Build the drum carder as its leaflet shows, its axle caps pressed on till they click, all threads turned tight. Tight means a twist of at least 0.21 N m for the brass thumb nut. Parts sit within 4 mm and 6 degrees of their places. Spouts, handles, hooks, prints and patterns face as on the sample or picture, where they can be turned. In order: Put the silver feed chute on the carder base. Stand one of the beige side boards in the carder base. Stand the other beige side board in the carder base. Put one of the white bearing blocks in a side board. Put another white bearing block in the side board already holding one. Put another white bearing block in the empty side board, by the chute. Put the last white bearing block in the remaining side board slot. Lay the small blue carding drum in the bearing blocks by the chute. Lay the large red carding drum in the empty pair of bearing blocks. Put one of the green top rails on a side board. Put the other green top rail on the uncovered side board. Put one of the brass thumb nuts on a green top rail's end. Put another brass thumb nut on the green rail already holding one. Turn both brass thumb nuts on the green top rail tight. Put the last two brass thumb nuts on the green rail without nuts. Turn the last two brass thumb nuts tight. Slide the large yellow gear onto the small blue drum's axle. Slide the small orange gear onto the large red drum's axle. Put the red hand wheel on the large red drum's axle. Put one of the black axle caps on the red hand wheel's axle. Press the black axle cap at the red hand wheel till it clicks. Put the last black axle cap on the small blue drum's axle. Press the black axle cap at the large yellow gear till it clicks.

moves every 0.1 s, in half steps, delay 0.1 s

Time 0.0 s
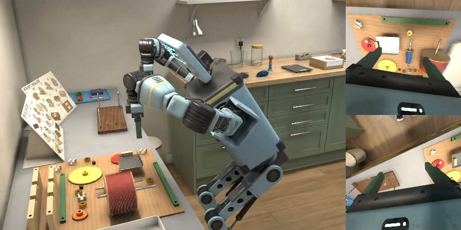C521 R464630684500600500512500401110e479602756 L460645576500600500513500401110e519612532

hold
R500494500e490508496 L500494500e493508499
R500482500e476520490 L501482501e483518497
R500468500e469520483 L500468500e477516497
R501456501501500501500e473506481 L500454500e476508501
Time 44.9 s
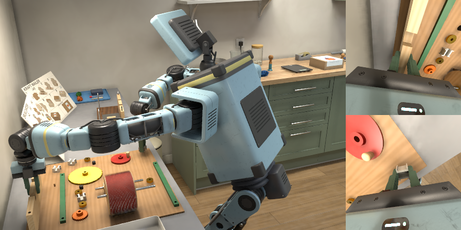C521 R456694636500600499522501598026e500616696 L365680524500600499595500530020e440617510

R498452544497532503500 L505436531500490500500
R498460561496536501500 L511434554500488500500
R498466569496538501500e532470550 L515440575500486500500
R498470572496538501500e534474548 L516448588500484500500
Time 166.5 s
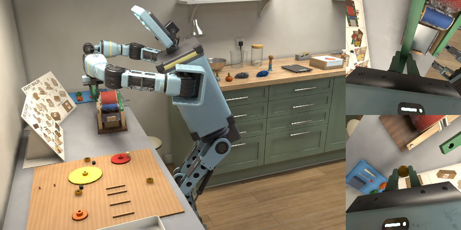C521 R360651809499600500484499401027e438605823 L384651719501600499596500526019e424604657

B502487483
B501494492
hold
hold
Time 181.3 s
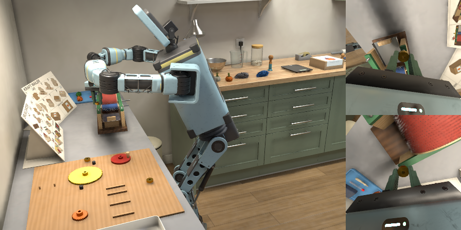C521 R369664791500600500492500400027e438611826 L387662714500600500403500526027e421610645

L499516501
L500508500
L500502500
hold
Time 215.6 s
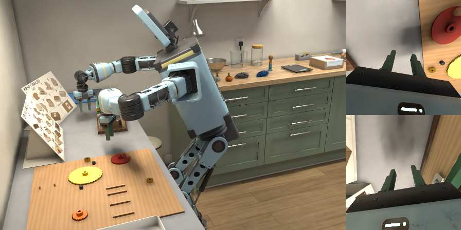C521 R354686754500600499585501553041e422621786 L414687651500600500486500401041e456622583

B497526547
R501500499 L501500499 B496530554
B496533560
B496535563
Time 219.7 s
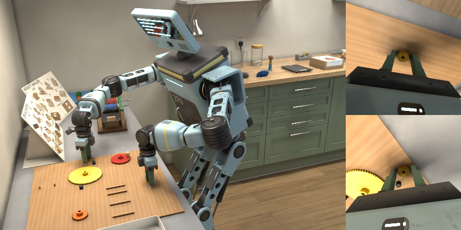C521 R390701620500600499513501599041e414628692 L469701571500600501534501406041e535628534

hold
hold
R500500500500500500460 L500500500500500500460
hold
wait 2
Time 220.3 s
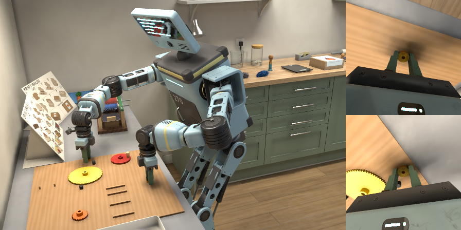C521 R390701620500600499513501599029e414628692 L469701571500600501534501406027e535628534

R500498500 L499498501
R500484500 L499484501
R499468501 L499468501
R496454507500494500500 L496452507500492500500
R491448517501486499500 L487444518500484500500
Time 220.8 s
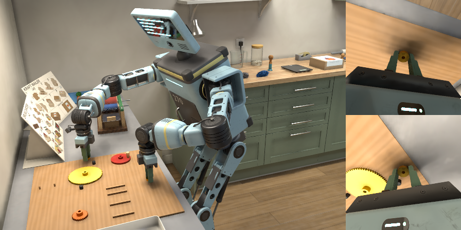C521 R390695621500600499511501599029e413625694 L469695572499600501536501407027e535626533

R480436537500478500500 L467442541501474499500e452478508
R469430556500470500500 L450444563501466499500e422478518
R459432572500466500500 L440450579499462499500
R456438577501466499500 L437458584499462499500
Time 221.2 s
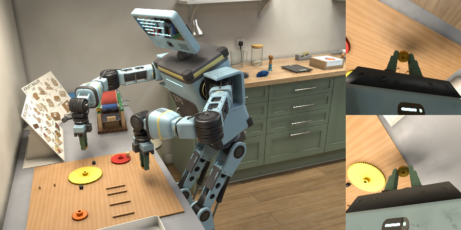C521 R383681631500600499491501600029e408617705 L459683583500600501557500418027e520622537

R456442580501466499500 L436464583500462500500
R454446582500466500500 L436466583501462501500
R454448582500466500500 L434466584500462503500
R453448583500466500500 L436466586499462501500
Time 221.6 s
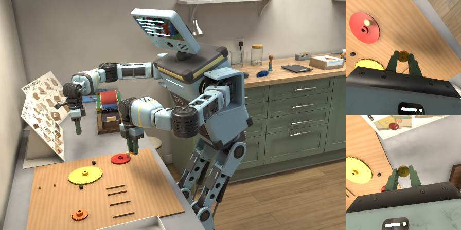C521 R374670646500600499469501595029e406612719 L447677599500600501575500434027e500620547

R454446582500466500500 L434466584500462500500
R454446582500468500500e502472551 L436466583500462500500e426476573
R454446582500468500500e505472548 L436466583501462501500
R454446582500466500500 L436466583500462503500
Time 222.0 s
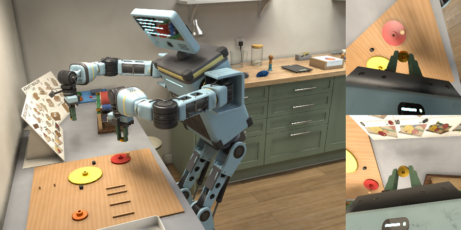C521 R364659664500600499447501585029e406606731 L433669617501600500591499458027e484615563

R454450582501466499500 L437466584500462500500
R456450577500468500500 L439466580500464500500
R464458563500474500500 L447472566500470503500
R474468548501480501500 L461480549500478503500
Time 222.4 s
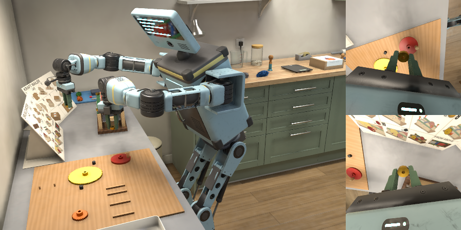C521 R354648681501600499428501569029e407603737 L419662634501600500599499484027e473611582

R487484524501488501500 L480490525
R496494507 L496496507500496500500
hold
L501500499
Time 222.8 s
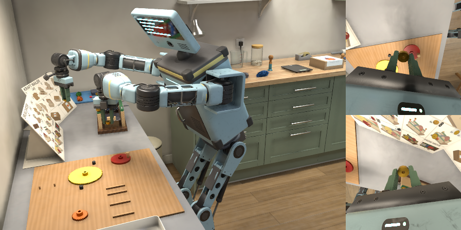C521 R352645686500600500423500564029e408602738 L416660639500600500600500492027e471611586

hold
hold
B500500497
L499500499 B500500489
B500500476
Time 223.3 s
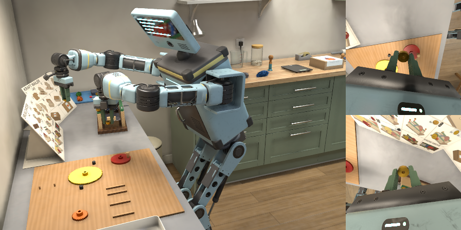C521 R352645688500600500424500565029e409602740 L415660640500600500600500491027e470611587

B499500463
B499500452
B499500443
B499500434
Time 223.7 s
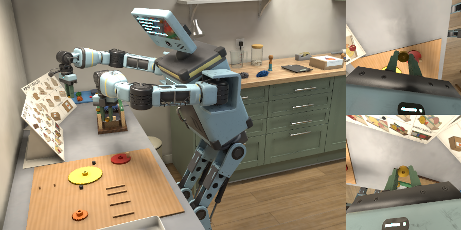C521 R354645708500600500432500573029e418602756 L412660654500600500598500479027e458611596

B499500428
B499500424
B499500422
B499500423
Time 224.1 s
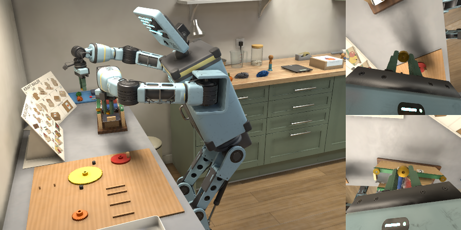C521 R368645751500600500452500588029e439602779 L410660684500600500590499456027e443611615

B499500425
L500500500501500501500 B499500430
B499501437
B499501445
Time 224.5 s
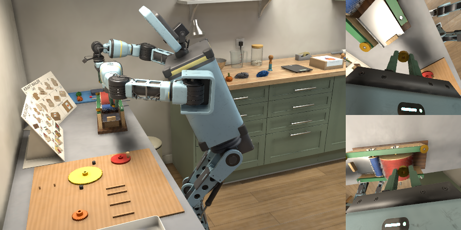C521 R387645784500600499471500596029e463602797 L415660710500600500579500438027e432611635

B500500455
B500500467
L500500500 B500500479
hold
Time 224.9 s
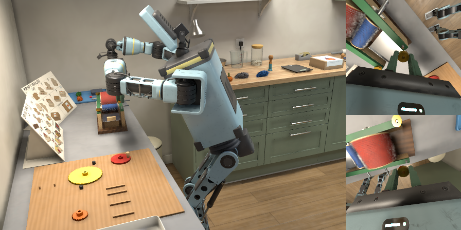C521 R400645798500600500482500598029e476602803 L419660722500600500572500430027e428611645

hold
hold
hold
hold
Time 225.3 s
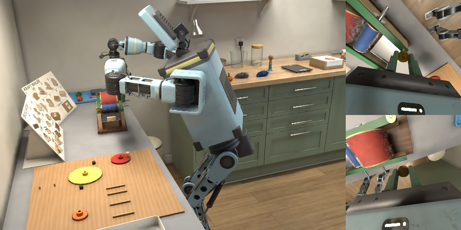C521 R400645798500600500482500598029e476602803 L419660722500600500571500430027e428611645

R501524499500492500500 L500516497
R500548497500484500500 L499528496
R499566496500480500500 L497526497
R497564497500480500500 L499512499
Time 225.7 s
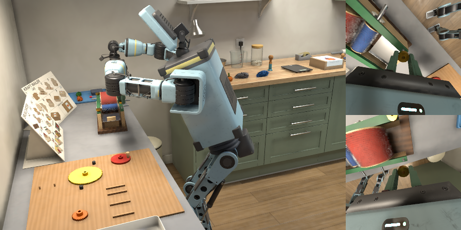C521 R400653798500600500472500596029e477606804 L419665721500600500572500430027e427613645

R501552499500484500500
R501536499500490500500
R500526500
R499522499
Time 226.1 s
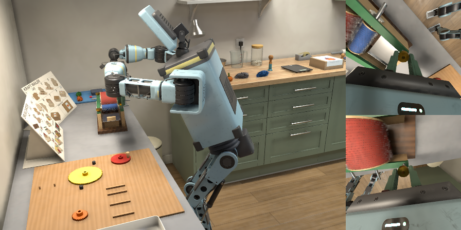C521 R400662798500600500465500594029e477610805 L419665721500600500571500430027e427613645

R500514500
R500506500
hold
hold
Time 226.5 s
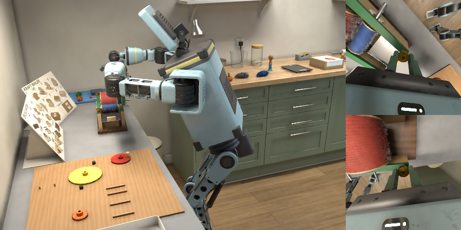C521 R400664798500600500465500594029e477611805 L419665721500600500571500430027e427613645

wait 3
R499498499
hold
hold
R500500500
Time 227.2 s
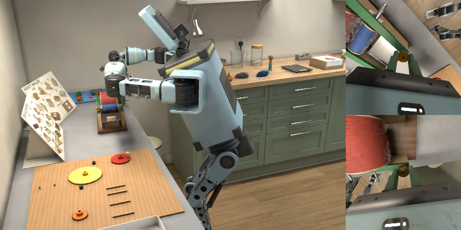C521 R400664797500600500465500594029e477611805 L419665721500600500571500430027e427613645

hold
R501502501 L500502500
R503506503500502500500 L499506501
R504510504 L500508503500502500500
R503510503 L501508501
R500508500 L500508500
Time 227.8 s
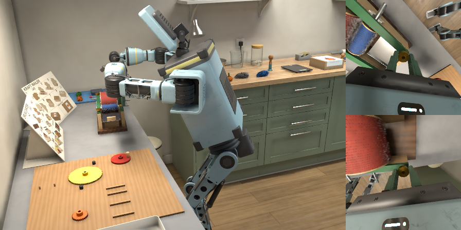C521 R400666798500600500465500594029e477612805 L419667722500600500571500429027e427614645

R500508500 L499508499
R500508500 L500508500
R500510500 L500510500
R500508500 L500508500
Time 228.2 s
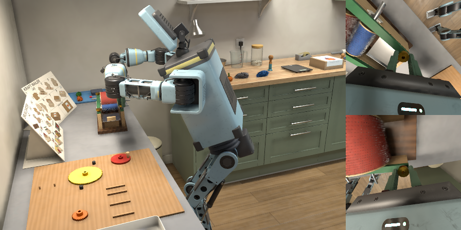C521 R400668798500600500465500594029e477613805 L419669722500600500571500429027e427615645

R500508500 L500508500
R499506499 L501506501
hold
hold
R500504497500542500500 L499504501500538500500
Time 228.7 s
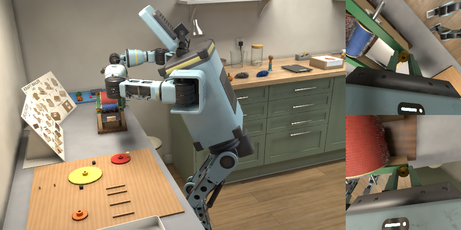C521 R400669798500600500466500594028e477613805 L419669721500600500571500429027e427615645

R500504497500586500500 L499504501500578500500
R500504497499604499500 L499504501500594500500
R500504497499604499500 L499504501500596500500
R500504497500604500500e500494500 L499504501500596500500
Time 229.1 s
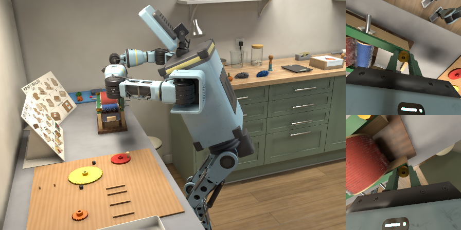C521 R400669798500600500524500597027e477613805 L419669721500600500525500403027e427615645

R500504497500604500500 L500504503500596500500
R500504497500604500500 L500504503499596501500
R500504497500604500500 L500504503499598501500
R499504496500606500500 L500504503500598500500
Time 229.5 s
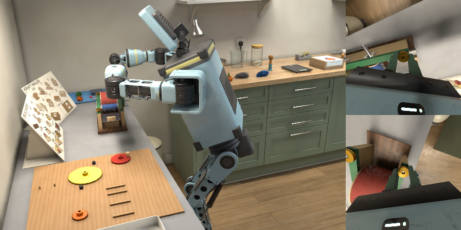C521 R400669798500600500584500554027e477612805 L419669721500600501457500410027e427615645

R497504497500606500500 L500504503500596500500
R497504497499604501500 L500504503500596500500
R497504497499604501500 L500504503500590500500
R497504497500604500500e499494499 L500504503499558501500
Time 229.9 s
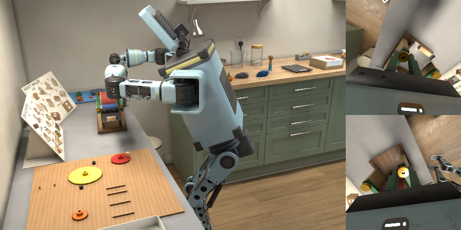C521 R400669798500600500598500481027e477613805 L419669721500600501409500458027e427615644

R497504497500604500500
R497504497499604501500 L500504503500506500500
R496504499499598501500 L500504503500502500500
R496504499500562500500
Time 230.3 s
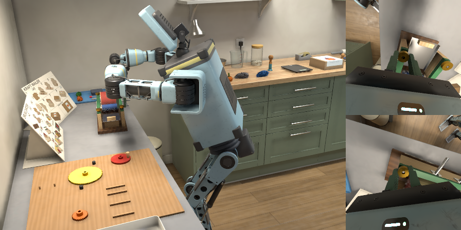C521 R400669798500600500558500419027e477612805 L419669721500600501403500475027e427615644

R496504499500524500500
hold
hold
R497502500499496501510 L501502501500496500510
